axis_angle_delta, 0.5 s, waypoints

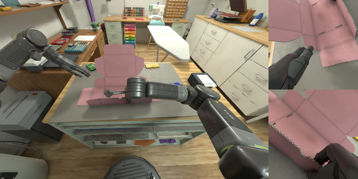R 455 -42 30, -8 0 -100, 100 1 -8, 0, tips 16 40 123, 21 52 125, 5 52 124, -12 50 121, -28 51 109. L 623 296 102, -9 29 -95, -26 92 30, 29, tips 55 -104 74, 27 -143 96, 4 -153 102, -18 -145 98, -39 -121 88. Base. Head -9 39. Camera 156 -12 467, 66 -12 -74, -16 -99 3

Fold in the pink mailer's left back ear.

right position: -0.1 -0.2 -0.8; rotation: -0.57 0.81 -0.13 0.5; thumb: 0.4 3.6 -2.1; index: -0.2 -2.0 -1.1; middle: -0.1 -0.7 -0.4; ring: 0.1 -0.5 -0.3; little: 0.0 0.1 0.0
left position: 1.5 -4.5 -4.9; rotation: 0.40 -0.65 -0.65 0.8; gripper: 2.9; thumb: 0.0 0.0 0.0; index: 0.0 0.0 0.0; middle: 0.0 0.0 0.0; ring: 0.0 0.0 0.0; little: 0.0 0.0 -0.1
base: 0.0 0.0 0.0
